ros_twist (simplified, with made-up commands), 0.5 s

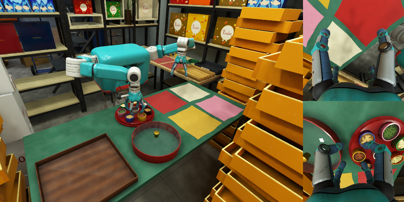R 515 -175 119, 0 0 -100, -61 79 0, 62, tips 0 -38 123, 37 0 123, 0 38 123, -37 0 123. L 381 290 209, 0 0 -100, 0 -100 0, 126, tips 0 73 123, 73 0 123, 0 -73 123, -73 0 123. Base. Camera 1176 -560 648, -68 52 -52, 59 81 4

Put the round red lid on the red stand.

right_twist: {linear: {x: 0.165, y: 0.030, z: 0.011}, angular: {x: 0.00, y: 0.00, z: -0.08}}
right_gripper: {position: 0.063}
right_thumb: {thumb_x: 0.000, thumb_y: 0.000, thumb_z: 0.000}
right_index: {index_x: 0.000, index_y: 0.000, index_z: 0.000}
right_middle: {middle_x: 0.000, middle_y: 0.000, middle_z: 0.000}
right_ring: {ring_x: 0.000, ring_y: 0.000, ring_z: 0.000}
left_twist: {linear: {x: 0.000, y: 0.000, z: 0.000}, angular: {x: 0.00, y: 0.00, z: 0.00}}
left_gripper: {position: 0.126}
left_thumb: {thumb_x: 0.000, thumb_y: 0.000, thumb_z: 0.000}
left_index: {index_x: 0.000, index_y: 0.000, index_z: 0.000}
left_middle: {middle_x: 0.000, middle_y: 0.000, middle_z: 0.000}
left_ring: {ring_x: 0.000, ring_y: 0.000, ring_z: 0.000}
cmd_vel: {linear: {x: 0.000, y: 0.000}, angular: {z: 0.000}}
